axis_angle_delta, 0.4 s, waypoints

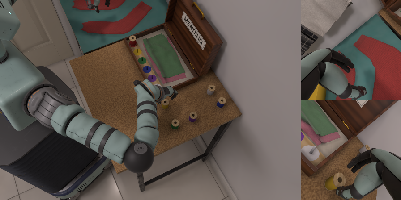R 442 -373 74, 0 0 -100, 96 -27 0, 44, tips 12 11 104, 18 67 105, 3 68 105. L 569 163 122, 1 0 -100, -100 0 -1, 44, tips 13 -11 104, 17 -68 105, 3 -68 105. Base. Camera 8 -716 1189, 31 31 -90, 70 -71 0

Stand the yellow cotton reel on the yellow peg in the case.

right position: 0.2 0.0 -3.6; gripper: 2.7; thumb: 0.0 1.1 0.0; index: 0.0 -1.0 0.0; middle: 0.0 -1.0 0.0
left position: 0.0 0.0 0.0; rotation: -0.99 0.11 -0.02 0.1; thumb: 0.0 0.0 0.0; index: 0.0 0.0 0.0; middle: 0.0 0.0 0.0
base: 0.0 0.0 0.0
